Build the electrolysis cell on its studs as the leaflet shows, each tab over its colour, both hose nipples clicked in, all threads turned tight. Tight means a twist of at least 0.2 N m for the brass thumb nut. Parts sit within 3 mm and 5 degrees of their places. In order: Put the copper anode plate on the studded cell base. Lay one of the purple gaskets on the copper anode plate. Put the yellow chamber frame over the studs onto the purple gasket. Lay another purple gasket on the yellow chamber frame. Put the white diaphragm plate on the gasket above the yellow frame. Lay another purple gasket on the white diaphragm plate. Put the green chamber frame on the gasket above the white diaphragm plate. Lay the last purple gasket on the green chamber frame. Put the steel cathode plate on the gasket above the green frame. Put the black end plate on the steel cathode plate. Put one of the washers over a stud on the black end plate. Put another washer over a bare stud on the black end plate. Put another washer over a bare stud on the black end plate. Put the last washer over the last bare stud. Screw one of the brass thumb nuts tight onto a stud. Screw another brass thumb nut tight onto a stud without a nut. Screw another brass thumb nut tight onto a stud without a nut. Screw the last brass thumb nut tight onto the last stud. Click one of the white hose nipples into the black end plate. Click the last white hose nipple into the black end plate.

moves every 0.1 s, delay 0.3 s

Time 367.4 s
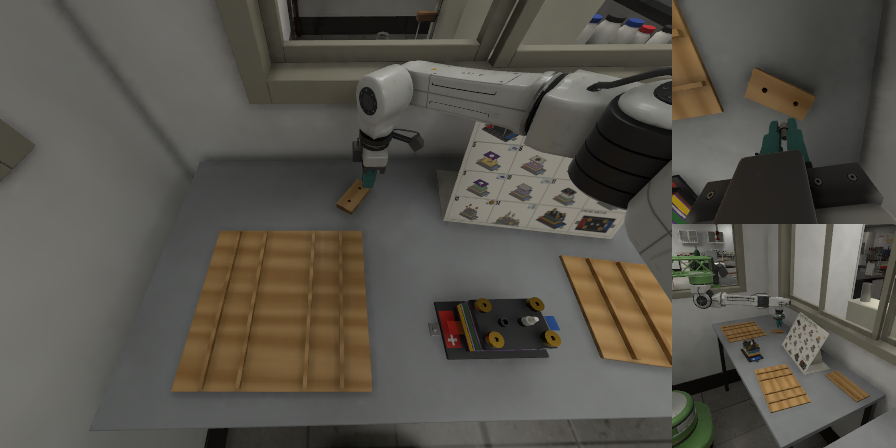C559 R523616348500600501498499600012e575537290

R527483457
R527483457
R527484457e536487473
R527484457e534488471
R527484456
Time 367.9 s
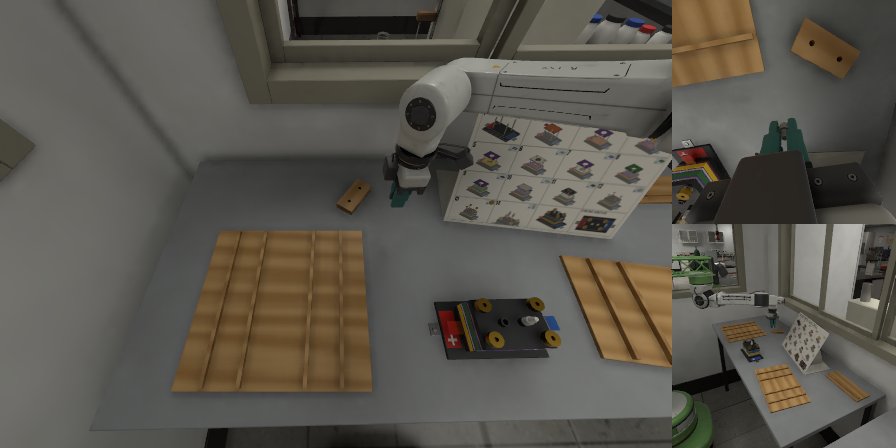C559 R537607326500600501498499600012e600528279

R527485456
R527488456
R527493456
R528497455
R528500455
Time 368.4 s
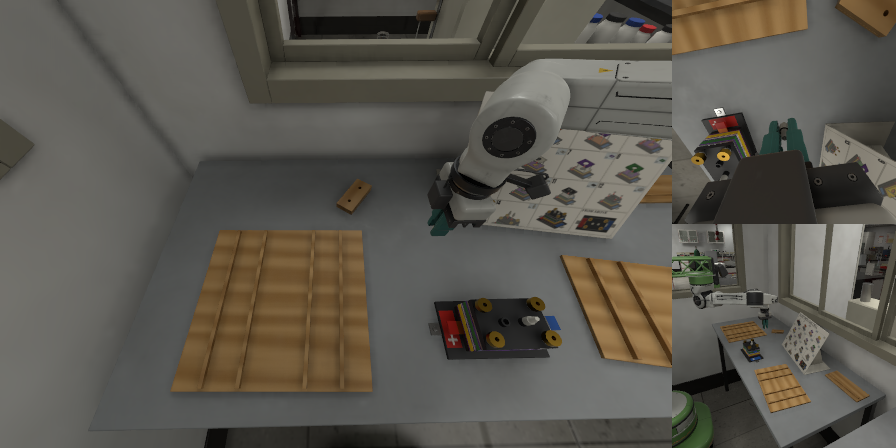C559 R552599302500600501498499600012e619519263

R528503455
R528505456
R527505458
R523504464
R516503473
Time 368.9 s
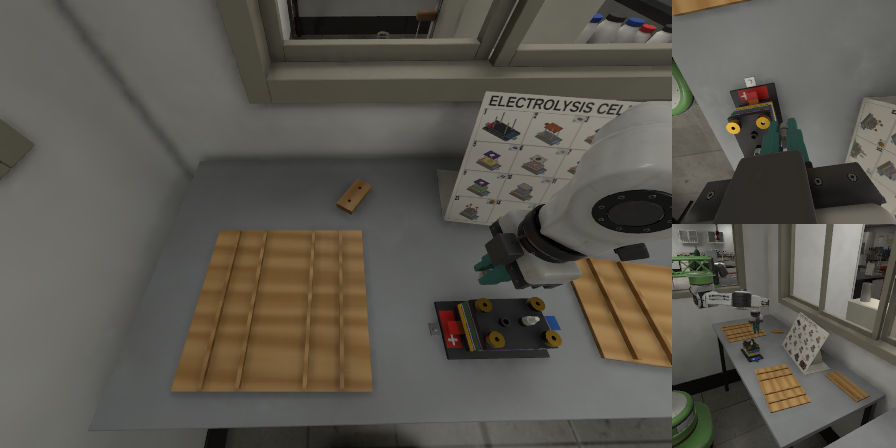C559 R567598278500600501498499600012e633515239

R510502483
hold
hold
hold
hold
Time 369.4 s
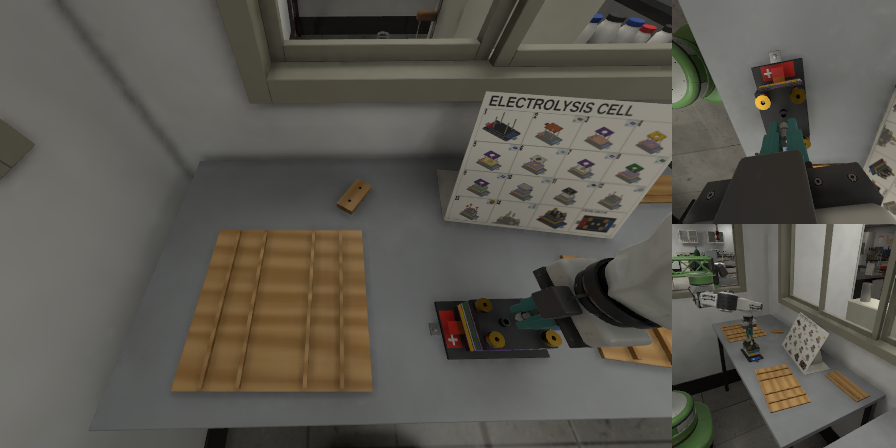C559 R576600263500600500498500600012e640513219

R500506500
R500512500
R499514501
R499513501
R500510501
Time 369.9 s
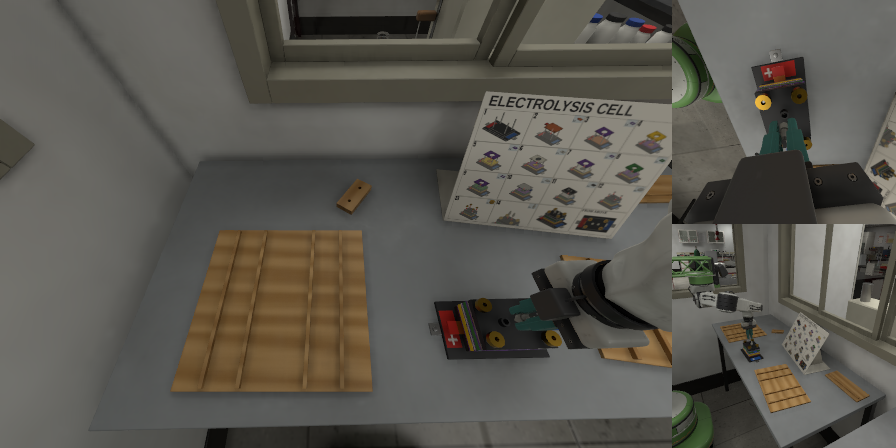C559 R576602263500600500498500600012e640514219

R500507500
R500506500
R500505500
R500505500
R500505500
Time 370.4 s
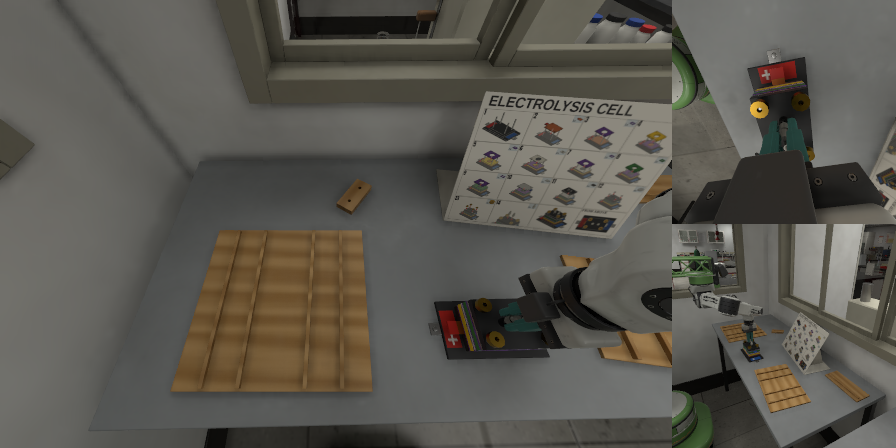C559 R576608264500600500498500600012e640518221

R500505500
R500507500
R500509500
R500510500
hold
hold
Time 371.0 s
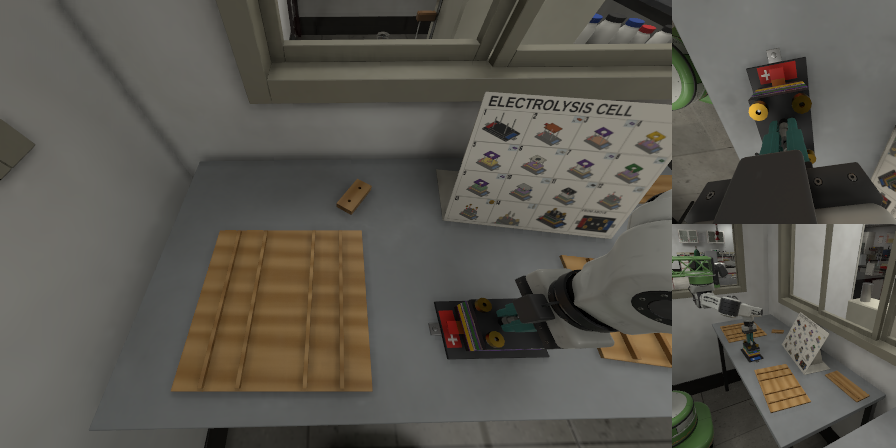C559 R576610264500600500498500600012e640520221

R500506500
R500503500
R500500500
R500497500
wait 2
R500498500500501500540
R500499501500501500540
R500499501500500500540
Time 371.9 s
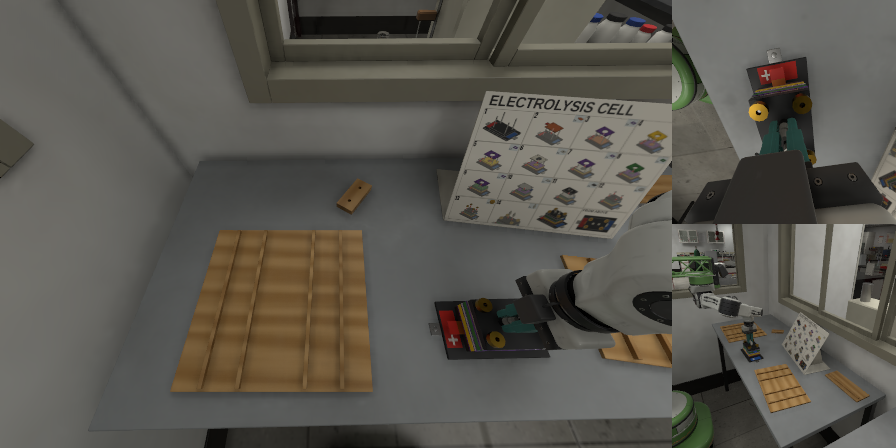C559 R576609264500600500497500600012e640520221

R500497500500500500540
R500490499500500500540
R500480500500500500540
R500470500500500500540
R500463500500500500540
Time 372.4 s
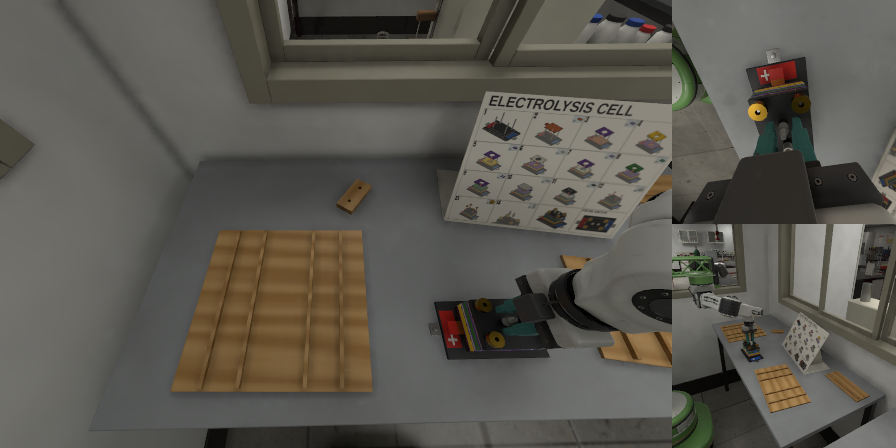C559 R576609264500600500498500600028e640520221

R501460504500500500539
R501461509
R502464515
R502467519
R502474519
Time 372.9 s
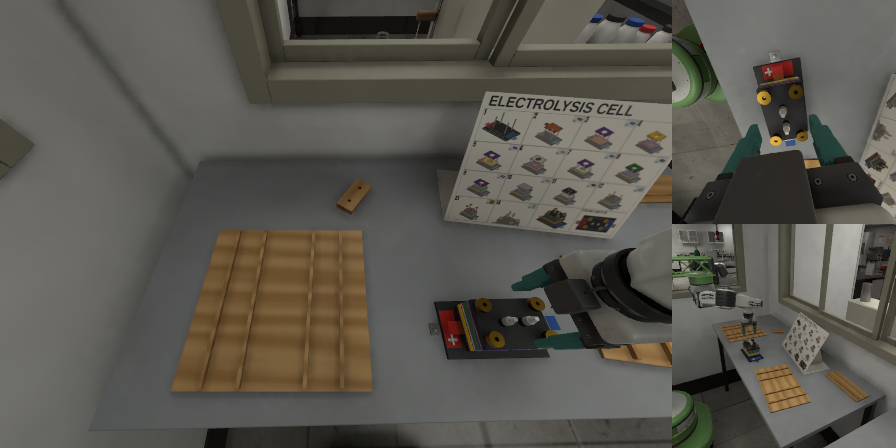C559 R576593265500600500498500600073e639508217

R502482515
R501491508
hold
R500499500
hold
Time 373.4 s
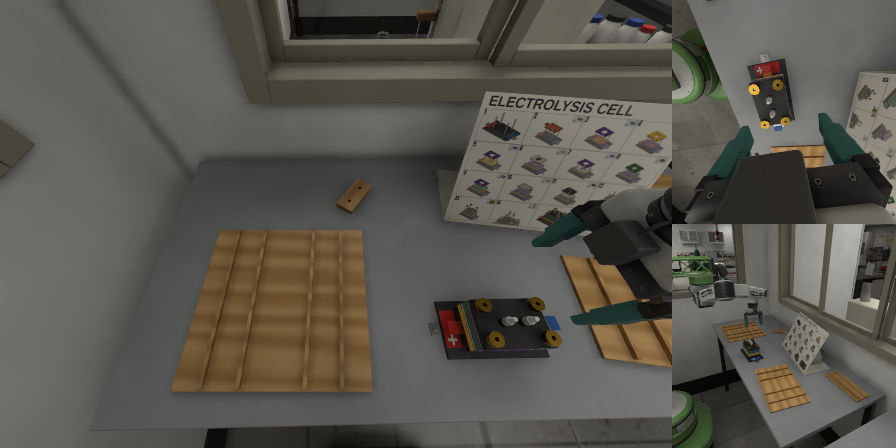C559 R577577273500600500498500600094e636499218

R500500500
hold
hold
hold
hold
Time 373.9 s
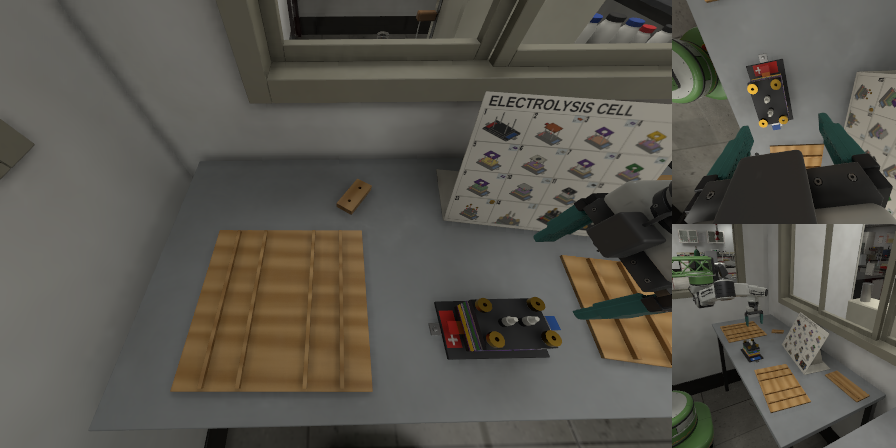C559 R578576274500600500498500600094e636499218

hold
hold
hold
hold
hold
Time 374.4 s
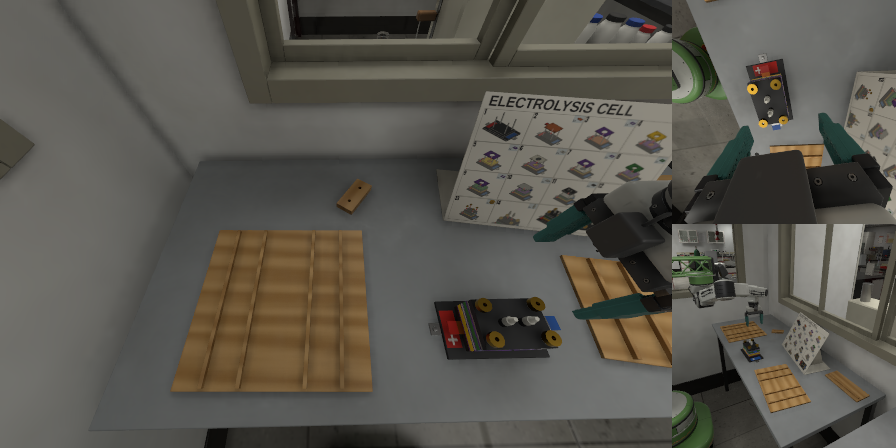C559 R578576274500600500498500600094e636499218

done
